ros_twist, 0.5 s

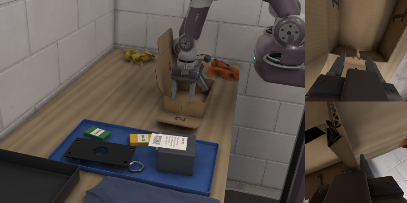R 332 -101 838, -55 -17 -82, -3 -97 23, 23. L 393 142 883, 1 0 -100, -100 4 -1, 59. Base. Camera 195 1418 1476, 22 -87 -44, -96 -27 6

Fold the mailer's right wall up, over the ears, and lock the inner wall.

right_twist: {linear: {x: -0.001, y: -0.004, z: -0.029}, angular: {x: -0.01, y: -0.01, z: 0.00}}
right_gripper: {position: 0.023}
left_twist: {linear: {x: -0.002, y: 0.000, z: 0.001}, angular: {x: 0.00, y: 0.00, z: 0.00}}
left_gripper: {position: 0.060}
cmd_vel: {linear: {x: 0.000, y: 0.000}, angular: {z: 0.000}}
